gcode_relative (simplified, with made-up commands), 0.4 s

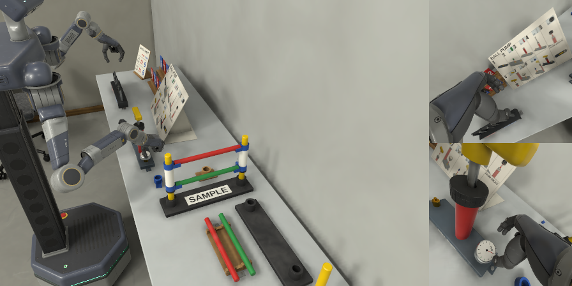R 439 -146 74, 0 19 -98, 94 33 6, 57, tips 8 10 123, 23 82 125, 6 81 125, -10 40 66, -21 39 60. L 379 356 344, -1 0 -100, -100 1 1, 46, tips 15 -16 124, 23 -77 126, 7 -77 125, -10 -40 66, -21 -39 59. Base. Camera 233 -1374 1012, 32 74 -59, 93 -38 2

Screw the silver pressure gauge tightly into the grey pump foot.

T1 G91 G1 X-12.9 Y11.5 Z0.0 A0.0 B0.0 C0.0 S61.1
T1 M100 (thumb) 5.3 1.1 0.9
T2 G91 G1 X-0.1 Y0.3 Z-0.1
